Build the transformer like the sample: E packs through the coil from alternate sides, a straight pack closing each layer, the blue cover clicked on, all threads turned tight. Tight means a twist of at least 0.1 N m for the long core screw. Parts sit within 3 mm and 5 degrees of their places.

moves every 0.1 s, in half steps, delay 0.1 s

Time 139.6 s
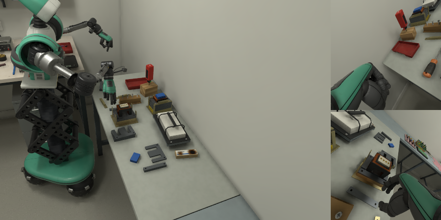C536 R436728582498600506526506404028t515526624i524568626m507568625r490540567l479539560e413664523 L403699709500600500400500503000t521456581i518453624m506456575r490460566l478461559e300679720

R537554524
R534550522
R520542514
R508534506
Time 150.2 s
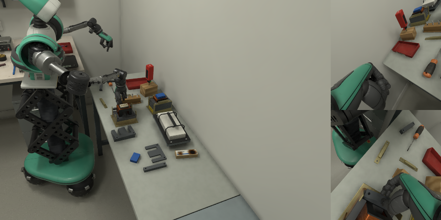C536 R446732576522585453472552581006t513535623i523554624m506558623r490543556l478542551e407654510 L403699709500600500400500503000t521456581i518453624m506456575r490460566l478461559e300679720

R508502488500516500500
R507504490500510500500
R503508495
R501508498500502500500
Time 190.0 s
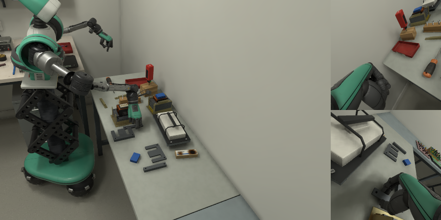C536 R476743546498600507531507405020t514530624i523565625m506566625r490543556l478541551e410658515 L403699709500600500400500503000t521456581i518453624m506456575r490460566l478461559e301680720

hold
Ri500502500m500499500
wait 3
R495500497
R489502495
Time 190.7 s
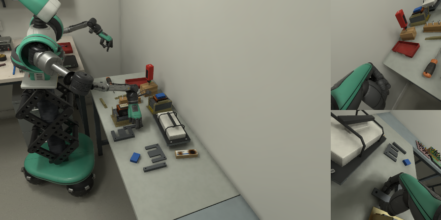C536 R476743546498600507531507405023t514528624i523568625m506566625r490543556l478541551e410658515 L403699709500600500400500503000t521456581i518453624m506456575r490460566l478461559e301680720

R485502493i500500501
R485502495
R485502495i500500501
R485502495
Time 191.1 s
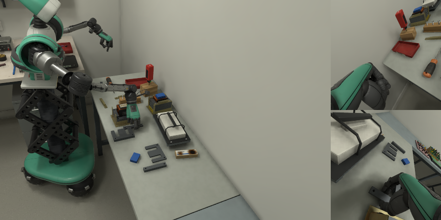C536 R473743545498600507531507405023t514528624i523567626m506566625r490543556l478541551e409658513 L403699709500600500400500503000t521456581i518453624m506456575r490460566l478461559e301680720

R489502495
Ri499500500
Ri499500499
hold
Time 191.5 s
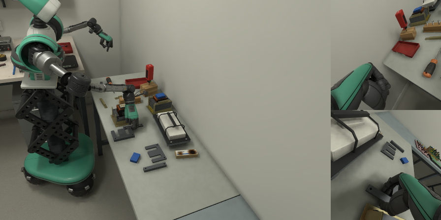C536 R471743544498600507531507405023t514528624i523567625m506566625r490543556l478541551e408657512 L403699709500600500400500503000t521456581i518453624m506456575r490460566l478461559e301680720

hold
R498504499
R498506499i501501500
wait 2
Ri500502501
Rm500501500
Rt501501500i501502501m500500501r500498507l500498506
Rt501505500i501497501m500496500r500497510l501498509
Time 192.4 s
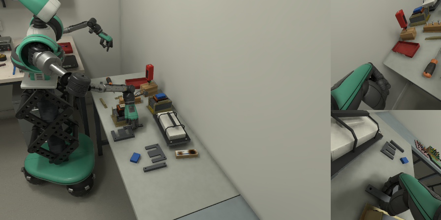C536 R471743544498600507531507405023t514528624i523566625m506566625r490543556l478541551e408658512 L403699709500600500400500503000t521456581i518453624m506456575r490460566l478461559e301680720

Rr500498509
R500506500t500504500i500496500m500495500
Rt500499500i500494500m501500500
Ri500494500
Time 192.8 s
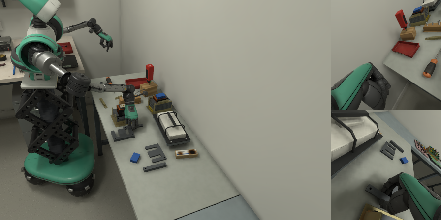C536 R471743544499600506531507405017t515531625i524563626m506563626r490540566l479539560e408658512 L403699709500600500400500503000t521456581i518453624m506456575r490460566l478461559e301680720

Rt500505499i500499499m500498499
Rt502519494i499495497m499492497r500500498l500500498
Rt503530488i498489495m499487494r500500497
Rt504532486i497485495m499484493r500500497l501500497
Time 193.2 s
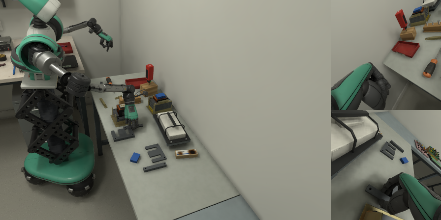C536 R471743544498600507531507405014t515534624i524562625m506562625r490540564l479539558e408658512 L403699709500600500400500503000t521456581i518453624m506456575r490460566l478461559e301680720

Rr500500497
Rr500500497l501500497
Ri499487495r500500497
Rr500500497l500500498
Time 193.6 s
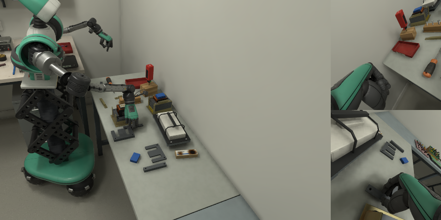C536 R471742544498600507531507405007t515538623i522560625m506560624r490540561l479539555e408657511 L403699709500600500400500503000t521456581i518453624m506456575r490460566l478461559e301680720

Rr500501497l500500498
hold
Rm500487494r500501498l500501498
hold
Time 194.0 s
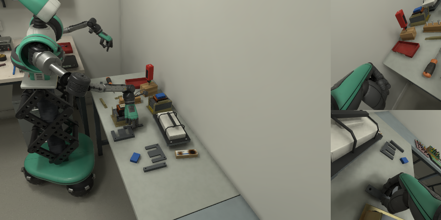C536 R471742544498600507531507405007t515538623i524560625m507560624r491541558l479540552e408657511 L403699709500600500400500503000t521456581i518453624m506456575r490460566l478461559e301680720

hold
R500500500r499501499l500501499
R500488500
R500464500
R500436500m498487494r500501499l500501499
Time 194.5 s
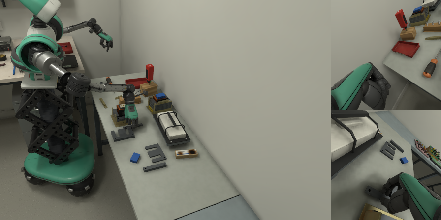C536 R471741544498600507531507405006t515537623i524558624m507560624r490542556l478541551e407656510 L403699709500600500400500503000t521456581i518453624m506456575r490460566l478461559e301680720

R495428497511496505500
R486436492525492512500
R481458485539490516500
R477482483546488519500
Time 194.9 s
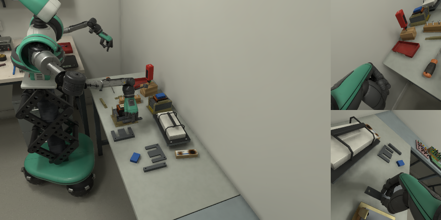C536 R469727544492598519534520408006t514537623i523558624m506560624r490543556l478542551e401651502 L403699709500600500400500503000t521456581i518453624m506456575r490460566l478461559e301680720

R481494485541490517500
R485496489530492512500
R491496496519496507500
hold
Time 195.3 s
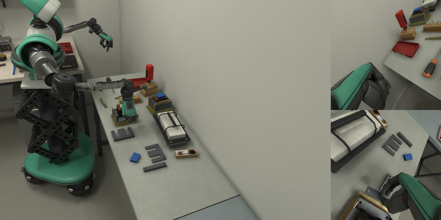C536 R465726542481588543536547420006t514537623i523558624m506560624r490543556l478542551e394650496 L403699708500600500400500503000t521456581i518453624m506456575r490460566l478461559e301680720

hold
hold
hold
R490512508501498503500
R482522520503496503500e506500505
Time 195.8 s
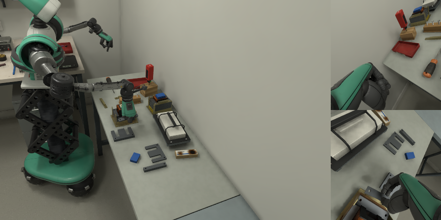C536 R464726542479587545536549421006t514537623i523558624m506560624r490543556l478542551e394651496 L403699709500600500400500503000t521456581i518453624m506456575r490460566l478461559e301680720

R482518525503496503500
R487506523
R494504517
R501500512
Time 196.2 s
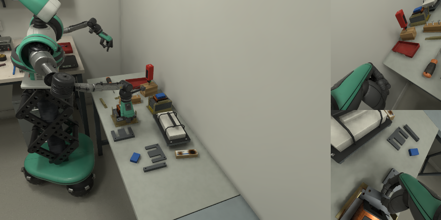C536 R461729547477586545537551422006t514537623i523558624m506560624r490543556l478542551e396651497 L403699709500600500400500503000t521456581i518453624m506456575r490460566l478461559e301680720

R506498507
R506498505500504500500
R502498505500510500500
R495500506500514500500
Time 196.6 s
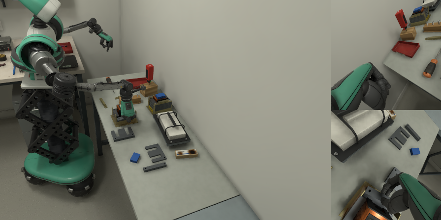C536 R462729548478586546535551421006t514537623i523558624m506560624r490543556l478542551e397651498 L403699709500600500400500503000t521456581i518453624m506456575r490460566l478461559e301680720

R491500509500514500500
R491502509500512500500
R493506506
R497510503
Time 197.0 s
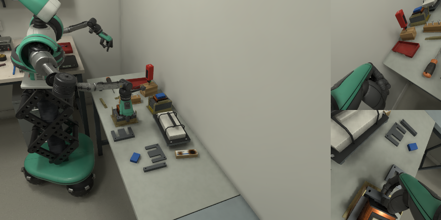C536 R461730550483586548528551418006t514537623i523558624m506560624r490543556l478542551e397652498 L403699709500600500400500503000t521456581i518453624m506456575r490460566l478461559e301680720

hold
R498502499
R498502499500502500500
hold
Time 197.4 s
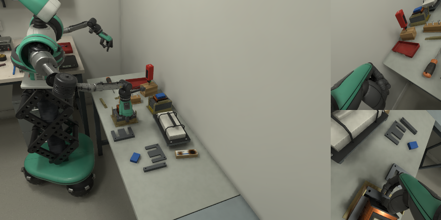C536 R460731550483586548528551418006t514537623i523557624m506560624r490543556l478542551e397652498 L403699709500600500400500503000t521456581i518453624m506456575r490460566l478461559e301680720

hold
Rt504526488
Rt503519492i499494497m500491496r500499502l500499501
Rt502505498i500501500m500498499r500498506l501498505
Rt501495501i500506502m500503501r500497507l501499505
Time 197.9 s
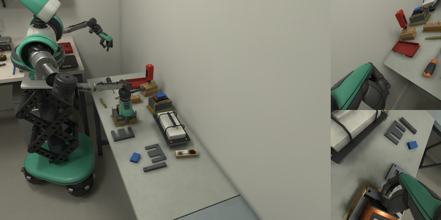C536 R460731550483586548527551418006t514537623i523557623m506559624r490542557l478541551e397652498 L403699709500600500400500503000t521456581i518453624m506456575r490460566l478461559e301680720

Rt501493501i500506502m500504502r500499507l501498507
Rt501493502m500504502
Rt500496501r500501503
hold
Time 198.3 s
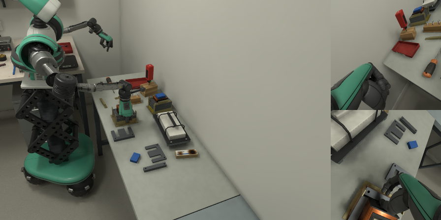C536 R460731550483586548527551418017t515531624i524563625m506563626r490540565l479539559e397652498 L403699709500600500400500503000t521456581i518453624m506456575r490460566l478461559e301680720

Rt500499500r500500501
hold
R501498498
Rt500498500
R502500496
hold
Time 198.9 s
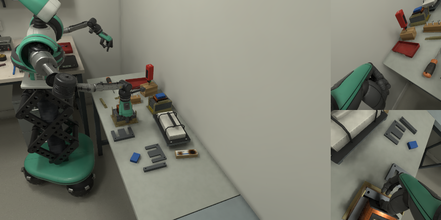C536 R460731550483586548527551418019t515530624i524563625m506564626r490540566l479539559e397652498 L403699709500600500400500503000t521456581i518453624m506456575r490460566l478461559e301680720

Rt500501500
Rt500501500
R500498500
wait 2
R502498496504490500500t500505500i500495500m500494500
R503496495508480502500
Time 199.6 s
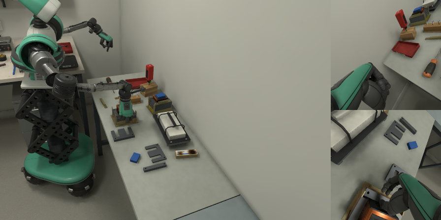C536 R461731550483586548528551418018t515531624i524563626m506564626r490540566l479539559e396652497 L403699709500600500400500503000t521456581i518453624m506456575r490460566l478461559e301680720

R502498496506484501500t500505500i500494500m500494499
R499500502t500503499i500498499
R497500505500498500500t501509497i499495498m500495498r500500498l500501499
R497500505t500501500i500499500m500499500r499500500l500501500
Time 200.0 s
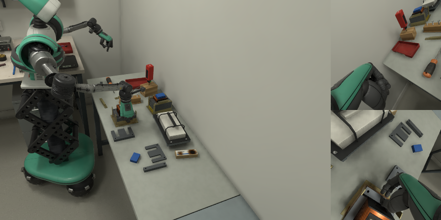C536 R461731549478584549535554423005t515537624i523557625m506557625r490540566l479539559e396652497 L403699708500600500400500503000t521456581i518453624m506456575r490460566l478461559e301680720

R498500504t500505499i500497500m500497499r500500499l500500499
Rt500504499i500497500r500500497l500500498
Rt500505498i499496499m500497499
Rt499495502i500502501m500502501r500500502l500500501
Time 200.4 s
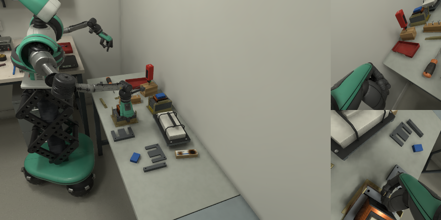C536 R460731550478584549535554423000t516542622i523554625m506554624r490540563l479539558e396652497 L403699709500600500400500503000t521456581i518453624m506456575r490460566l478461559e301680720

Rt499493503r500500502
Rt499493502m500503501r500500502
R501496498i500504500m500504501r500500501
R506480487t500493499i500508499m500509500
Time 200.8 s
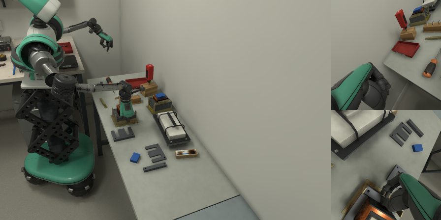C536 R460731550478584549535554423006t514535625i523557626m506557625r490540565l478539559e396652497 L403699709500600500400500503000t521456581i518453624m506456575r490460566l478461559e301680720

R511462476500498500500t501488500i500513500m500513500
R512452470497486497500t501485500i500516500m500515500
R508450468492472494500
R504468471487458490500t500494500
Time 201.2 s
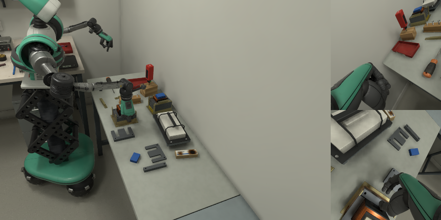C536 R462722544475586544544551426037t515521625i523573625m506573625r490540566l478539559e393649495 L403699709500600500400500503000t521456581i518453624m506456575r490460566l478461559e301680720

R501492474484448486500m500502500
R500504476483442484500
R498506475484440482500
R498506475487440481500
